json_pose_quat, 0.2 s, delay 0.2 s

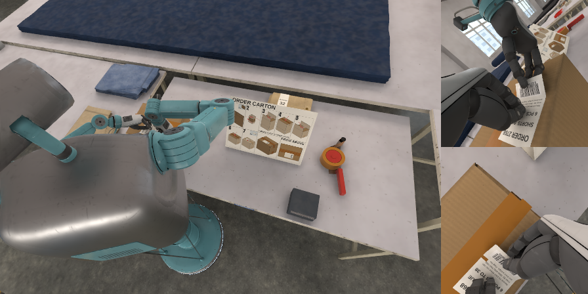R 400 -68 987, 41 62 -67, -32 -59 -74, 0, tips 16 41 124, 20 52 124, 4 51 125. L 429 -13 977, 8 -37 -92, -18 91 -38, 0, tips 14 -48 121, 21 -51 125, 4 -48 124. Base. Camera -276 -348 1850, 50 0 -87, -19 -98 -11
{"right": {"position": [0.400, -0.068, 0.987], "rotation": [0.387, -0.882, 0.237, -0.129], "gripper": 0.000, "thumb": [0.016, 0.041, 0.124], "index": [0.020, 0.052, 0.124], "middle": [0.004, 0.051, 0.125]}, "left": {"position": [0.429, -0.013, 0.977], "rotation": [0.023, -0.097, 0.976, -0.194], "gripper": 0.000, "thumb": [0.014, -0.048, 0.121], "index": [0.021, -0.051, 0.125], "middle": [0.004, -0.048, 0.124]}, "base": [0.000, 0.000, 0.000]}

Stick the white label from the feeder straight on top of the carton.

{"right": {"position": [0.400, -0.070, 0.988], "rotation": [0.388, -0.881, 0.237, -0.129], "thumb": [0.017, 0.055, 0.118], "index": [0.020, 0.045, 0.121], "middle": [0.004, 0.045, 0.121]}, "left": {"position": [0.428, -0.013, 0.969], "rotation": [0.021, -0.096, 0.977, -0.190], "thumb": [0.019, -0.074, 0.105], "index": [0.019, -0.028, 0.113], "middle": [0.005, -0.038, 0.118]}}
